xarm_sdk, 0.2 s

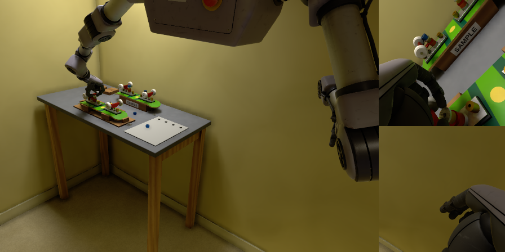R 307 -329 1006, 0 0 -100, 100 0 0, 96, tips 15 -12 123, 26 105 124, 5 106 125, -16 106 122, -40 102 103. L 232 800 862, 6 25 -97, -100 1 -5, 6, tips 14 -30 109, 22 -58 110, 5 -44 68, -12 -41 61, -27 -39 54. Base. Camera -577 -342 1348, 76 49 -43, 57 -82 8
right.set_servo_cartesian([306.5, -329.1, 1005.9, 180.0, 0.0, 90.0])
right.set_gripper_position(850)
right.move_thumb(15.0, -12.1, 123.1)
right.move_index(25.9, 105.4, 124.4)
right.move_middle(5.0, 106.3, 125.3)
right.move_ring(-16.1, 106.2, 121.7)
right.move_little(-39.7, 102.0, 103.2)
left.set_servo_cartesian([232.4, 799.5, 862.0, -176.8, 14.7, -89.8])
left.set_gripper_position(54)
left.move_thumb(14.5, -30.0, 109.1)
left.move_index(21.9, -58.0, 109.9)
left.move_middle(5.0, -44.1, 67.9)
left.move_ring(-11.5, -41.3, 60.5)
left.move_little(-27.5, -39.1, 54.2)
base.move(0.0, 0.0, 0.0)

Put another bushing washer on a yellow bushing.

right.set_servo_cartesian([306.4, -329.3, 1005.9, 180.0, 0.0, 90.0])
right.move_thumb(15.0, -12.0, 123.1)
left.set_servo_cartesian([232.0, 799.4, 861.6, -176.8, 14.6, -89.9])
left.set_gripper_position(44)
left.move_thumb(15.0, -30.0, 108.6)
left.move_index(21.8, -57.5, 109.0)
left.move_middle(5.0, -44.1, 68.0)
left.move_ring(-11.5, -41.3, 60.6)
left.move_little(-27.5, -39.0, 53.4)
